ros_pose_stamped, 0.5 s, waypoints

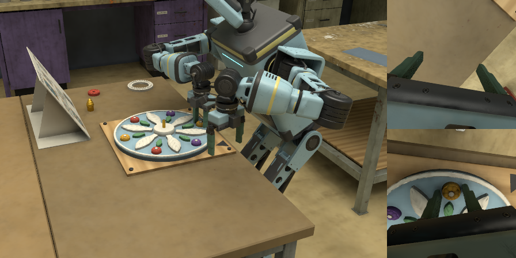R 325 50 44, 1 0 -100, -33 94 -1, 43. L 405 407 144, -1 0 -100, -96 -30 1, 110. Base. Camera 1001 1499 835, -36 -81 -46, -92 40 1
right_pose: {position: {x: 0.3249, y: 0.0495, z: 0.0440}, orientation: {x: -0.168, y: 0.986, z: -0.002, w: 0.005}}
right_gripper: {position: 0.0429}
left_pose: {position: {x: 0.4050, y: 0.4074, z: 0.1444}, orientation: {x: 0.805, y: -0.594, z: -0.005, w: 0.001}}
left_gripper: {position: 0.1096}
base: {forward: 0.0000, left: 0.0000, turn_left: 0.000}

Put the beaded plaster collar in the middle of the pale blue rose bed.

right_pose: {position: {x: 0.3280, y: 0.0241, z: 0.0782}, orientation: {x: -0.168, y: 0.986, z: -0.002, w: 0.005}}
left_pose: {position: {x: 0.4050, y: 0.4074, z: 0.1445}, orientation: {x: 0.805, y: -0.593, z: -0.005, w: 0.001}}
base: {forward: 0.0001, left: -0.0001, turn_left: 0.000}
